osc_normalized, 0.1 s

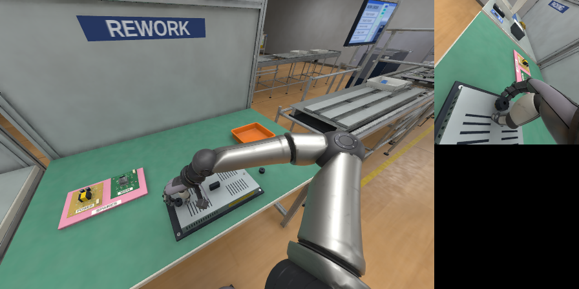R 403 -48 864, 0 -1 -100, 51 86 -1, 33, tips 13 16 104, 20 62 105, 5 62 105, -8 34 55. Base. Camera 126 -42 1307, 68 -36 -63, -47 -88 0

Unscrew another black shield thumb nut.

[-0.002, -0.001, 0.001, -0.005, -0.009, -0.262, 0.17, 0.000, 0.000, 0.000, 0.000, 0.000, 0.000, 0.000, 0.000, 0.000, 0.000, 0.000, 0.000, 0.000, 0.000, 0.000]
